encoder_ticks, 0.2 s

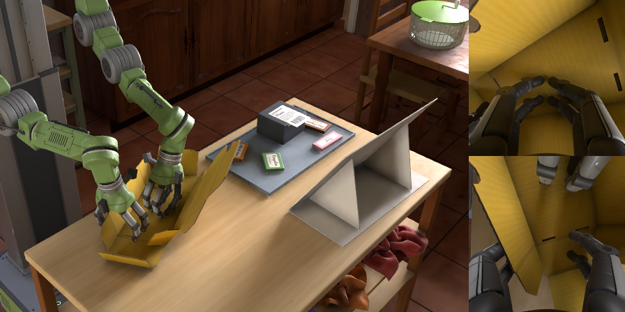R joints -9 2 52 44 47 -116 32, 552 -89 36, 3 15 -99, 96 27 7, 75, tips 19 -49 146, 18 43 147, -18 43 147, -18 -43 147. L joints -11 1 59 29 48 -104 -45, 544 34 17, 0 -28 -96, -4 96 -28, 5, tips 18 9 144, 18 -12 146, -18 -12 146, -18 9 144. Torso joints 754. Base. Camera 1497 -717 1068, -55 60 -59, 73 69 3
1950,2066,2638,2551,2585,726,2417,75,19,-49,146,18,43,147,-18,43,147,-18,-43,147,1918,2058,2723,2377,2599,869,1539,5,18,9,144,18,-12,146,-18,-12,146,-18,9,144,754,0,0,2048

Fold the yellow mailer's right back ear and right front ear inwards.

1950,2068,2637,2550,2585,727,2418,93,19,-60,145,18,50,147,-18,50,147,-18,-50,147,1917,2059,2714,2374,2598,874,1536,10,19,13,146,18,-12,146,-18,-13,146,-18,12,146,753,0,0,2048
